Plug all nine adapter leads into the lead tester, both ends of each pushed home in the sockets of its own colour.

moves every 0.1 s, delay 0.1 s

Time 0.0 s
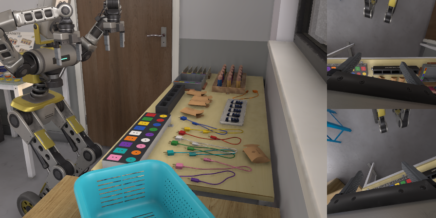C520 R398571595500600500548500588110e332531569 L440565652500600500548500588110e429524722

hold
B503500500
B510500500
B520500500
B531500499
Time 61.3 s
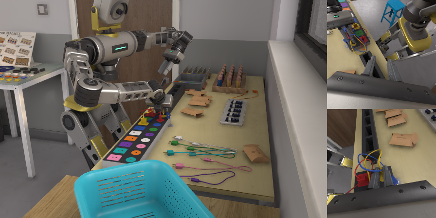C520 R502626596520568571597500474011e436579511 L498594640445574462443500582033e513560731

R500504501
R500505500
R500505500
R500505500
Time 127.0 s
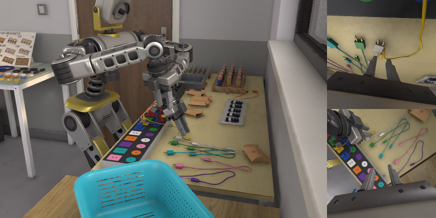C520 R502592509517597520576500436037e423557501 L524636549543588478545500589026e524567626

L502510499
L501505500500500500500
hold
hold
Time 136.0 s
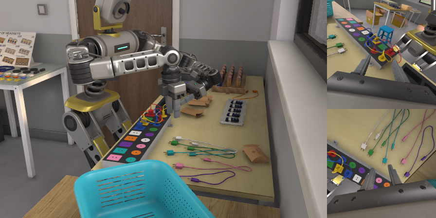C520 R511606522505600506547503412037e435558504 L517614597420545459454500589060e533590684

R517530537495529511500 L543486489508466490500
R516529536496529511500 L545493487508465493500
R515527534498528511500 L543494488508466494500
R511523529499524509500 L537495490507471496500
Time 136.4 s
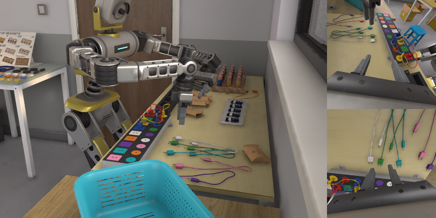C520 R518618538489599501506501400037e454562513 L535608592455560434417500556060e535580695

R509518524499519506500 L530495492506477497500
R506513517500513504500 L521497494504484498500
R504508510501508503500 L513498497503490499500
R502504504 L506499498501495500500
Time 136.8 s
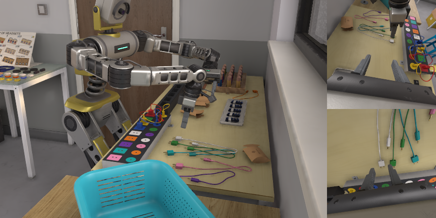C520 R521625547480598504480500402037e464567521 L547607589479567429404500529060e535575697

R501501502500501500500 L502500499
hold
hold
hold
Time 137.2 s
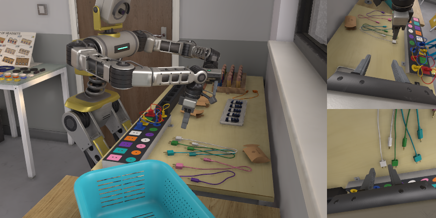C520 R522626548480598505478500402037e465567522 L548606589481567428403500526060e536574696

R497505499501500505500
R494510500502500510500
R493515501503500513500
R492516501503500514500
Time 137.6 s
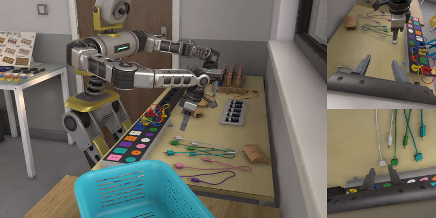C520 R520629548470595507478500402037e467568524 L548606589481567428403500526060e536574696

R491518501503500514500
R492518501503500512500
R494517501502500508500
R496514500500500504500
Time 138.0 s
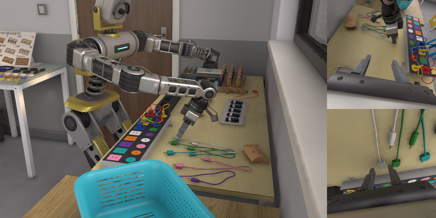C520 R517636548453588511478501402037e472573532 L548606589481567428403500526060e536574696

R498510500
R499507500500500500500
hold
hold
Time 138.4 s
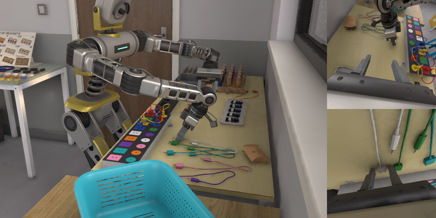C520 R516640548451586511478500402037e473576534 L548606589481567428404500526060e536574696

hold
R500500500500500500463
hold
hold
hold
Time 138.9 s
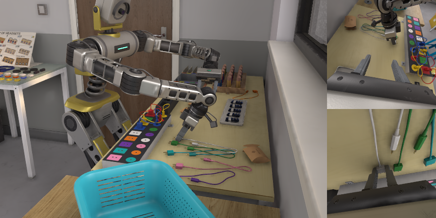C520 R516640548451587511478500402022e473576534 L548606589480567428404500526060e536574696

hold
hold
R501491500
R502480499500499498500
R507470496499498495500
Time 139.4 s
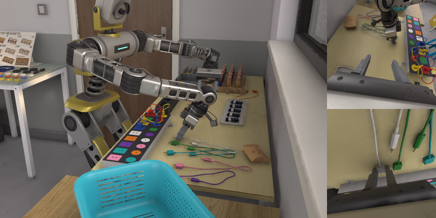C520 R516638548451587511478500402022e473576534 L548606589480567428404500526060e536574696

R512464492498498492500
R517461489498497488500
R520461486498496485500
R522462484497495483500
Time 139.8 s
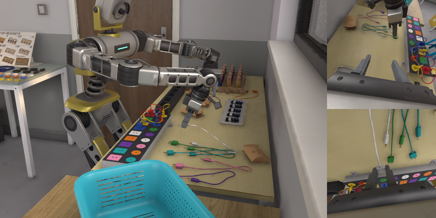C520 R522622545464593507483500402022e471567529 L548606589480567428404500526060e536574696

R522463483497495482500
R521465481498495483500
R521466478498496483500
R521466476498496482500
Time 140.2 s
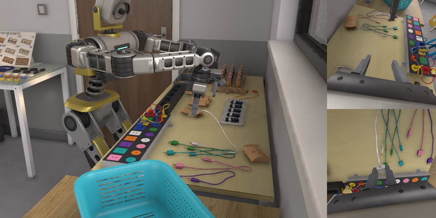C520 R531607537489599501490500401022e467558523 L548606589480567428404500526060e536574696

R521466475499496481500
R520467474499496482500
R519468473499495482500
R517468472499495482500
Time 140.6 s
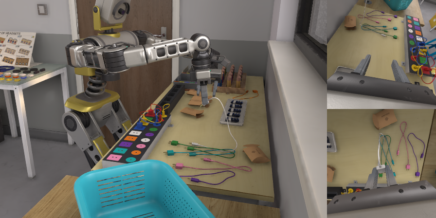C520 R540592526516599499496500400022e461552518 L548606589480567428404500526060e536574696

R516468471500496482500
R514467471500496482500
R512465472500496483500
R510463474501496484500
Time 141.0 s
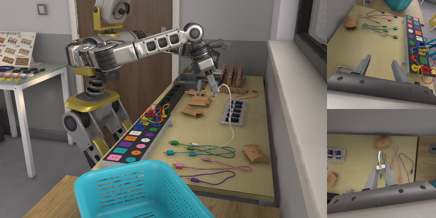C520 R546578513541591501503500400022e455549514 L548606589480567428404500526060e536574696

R507461476501496486500
R504459480501497488500
R501456485501498489500
R499454490501498490500
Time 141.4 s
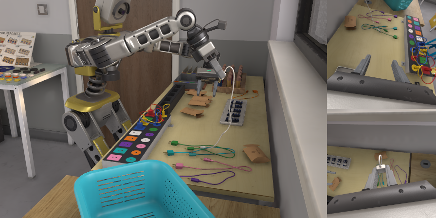C520 R549561504558581505508501400022e452546512 L548606589481567428404500526060e536574696

R498454494500498492500
R498459497500498494500
R498466500501498495500
R498477501501499496500
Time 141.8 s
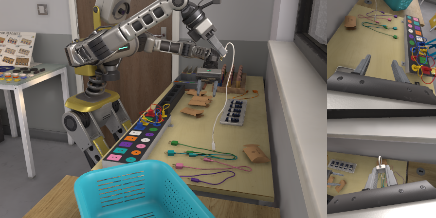C520 R548542502567574508511500401022e451539514 L548606589481567428404500526060e536574696

R499485500
R499493500500500499500
R500498500
hold
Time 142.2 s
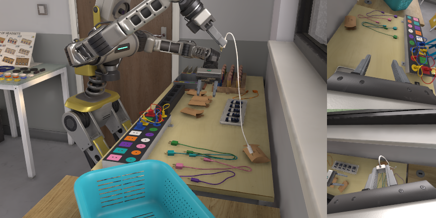C520 R547537502569572508512500401022e451536515 L548606589480567428404500526060e536574696

hold
hold
hold
hold
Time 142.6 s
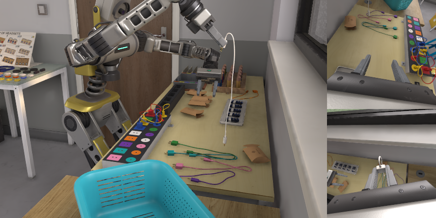C520 R547537502569572508512500401022e451536515 L548606589480567428404500526060e536574696

hold
hold
hold
hold
